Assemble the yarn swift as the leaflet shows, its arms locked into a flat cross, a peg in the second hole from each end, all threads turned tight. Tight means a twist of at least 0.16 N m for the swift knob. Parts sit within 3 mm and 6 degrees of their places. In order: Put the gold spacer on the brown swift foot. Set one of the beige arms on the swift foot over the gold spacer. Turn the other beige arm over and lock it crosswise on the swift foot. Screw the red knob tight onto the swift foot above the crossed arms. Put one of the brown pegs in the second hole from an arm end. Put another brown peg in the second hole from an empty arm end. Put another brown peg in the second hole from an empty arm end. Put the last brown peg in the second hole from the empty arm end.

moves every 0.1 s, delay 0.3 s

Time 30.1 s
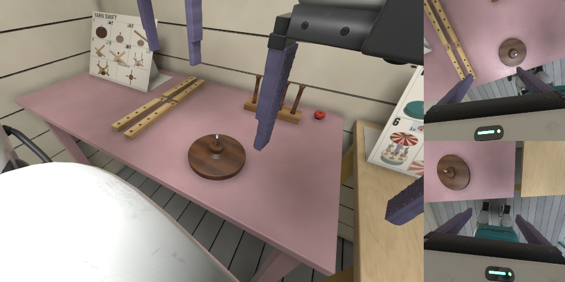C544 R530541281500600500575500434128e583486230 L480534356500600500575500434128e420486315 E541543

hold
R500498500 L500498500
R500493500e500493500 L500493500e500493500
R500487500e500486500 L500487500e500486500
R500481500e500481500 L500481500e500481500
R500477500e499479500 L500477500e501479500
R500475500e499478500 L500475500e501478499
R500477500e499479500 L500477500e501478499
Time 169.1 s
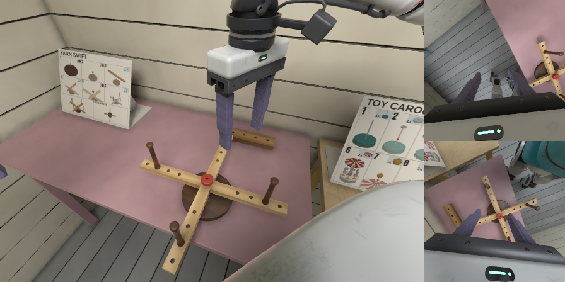C546 R514564320502600499423501436080e587510322 L406562285500600500568500573080e380515218 E470545

hold
hold
hold
hold
hold
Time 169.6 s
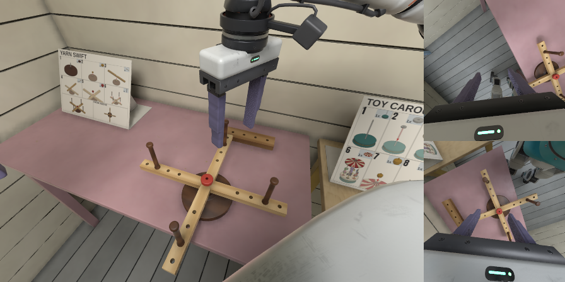C546 R513565321500600500423500436080e586510322 L406562285500600500568500573080e380515218 E470545

hold
hold
hold
hold
hold
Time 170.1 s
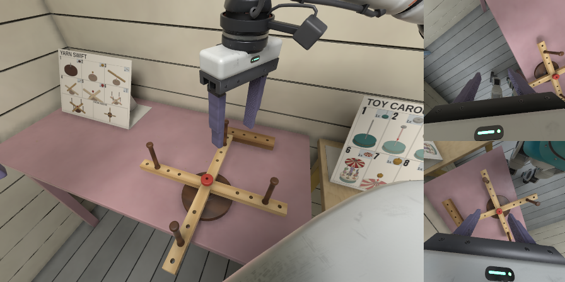C546 R513565321500600500423500436080e586510322 L406562285500600500568500573080e380515218 E470545

done
